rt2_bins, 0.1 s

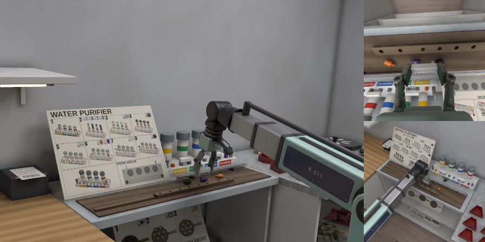R 747 -78 68, 26 1 -97, 0 100 1, 59. Base. Camera -327 943 495, 75 -64 -17, -64 -77 6

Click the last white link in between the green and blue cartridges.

0 144 114 129 128 128 128 125 128 128 128
